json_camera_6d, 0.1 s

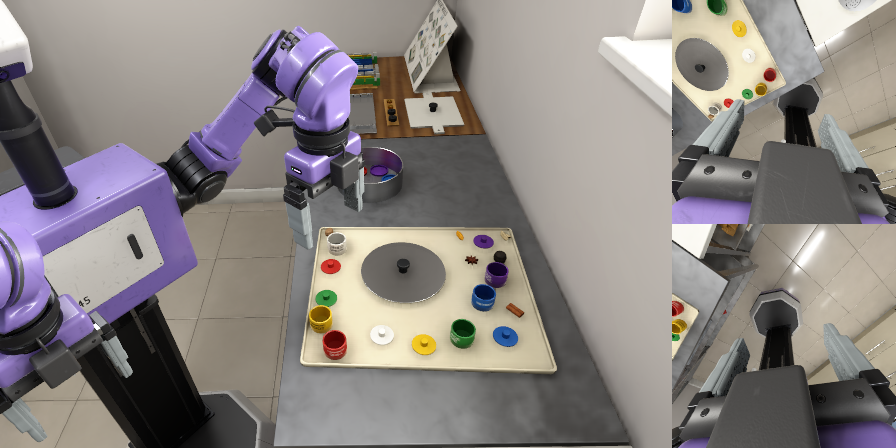R -300 199 549, 6 76 64, -67 50 -54, 94. L -10 -8 665, 6 76 64, -67 50 -54, 94. Base. Camera 857, -6 -76 -64
{"right": {"position": [-0.300, 0.199, 0.549], "rotation": [0.738, 0.402, -0.542, -0.672, 0.504, -0.542], "gripper": 0.094}, "left": {"position": [-0.010, -0.008, 0.665], "rotation": [0.738, 0.402, -0.542, -0.672, 0.504, -0.542], "gripper": 0.094}, "base": [0.000, 0.000, 0.000]}

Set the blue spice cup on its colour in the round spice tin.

{"right": {"position": [-0.300, 0.199, 0.549], "rotation": [0.738, 0.402, -0.542, -0.673, 0.504, -0.542], "gripper": 0.094}, "left": {"position": [-0.009, -0.002, 0.667], "rotation": [0.739, 0.414, -0.532, -0.673, 0.498, -0.548], "gripper": 0.094}, "base": [0.000, 0.000, 0.000]}
